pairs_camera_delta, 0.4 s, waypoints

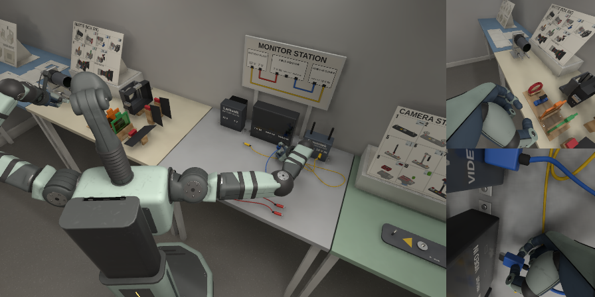R 271 -8 1287, -44 -57 70, -3 78 62, 3, tips 15 27 91, 17 46 92, 5 38 53, -9 37 47. L -654 -195 1085, 58 14 80, 79 14 -59, 11, tips 15 -23 91, 15 -56 92, 5 -37 62, -8 -33 56. Base. Camera 955, 1 -70 -71

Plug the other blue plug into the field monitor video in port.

R: position x=+5 y=-5 z=+7 rotation rx=-0.1 ry=+0.0 rz=+0.0 grip=-3 thumb thumb_x=+2 thumb_y=+11 thumb_z=-5 index index_x=+1 index_y=-10 index_z=-6 middle middle_x=+0 middle_y=+0 middle_z=+0 ring ring_x=+0 ring_y=+0 ring_z=+0 | L: position x=+0 y=+0 z=-1 grip=+1 thumb thumb_x=+0 thumb_y=+0 thumb_z=+0 index index_x=+0 index_y=+0 index_z=+0 middle middle_x=+0 middle_y=+1 middle_z=+0 ring ring_x=+0 ring_y=+0 ring_z=+0 | base forward=+0 left=+0 turn_left=+0.0
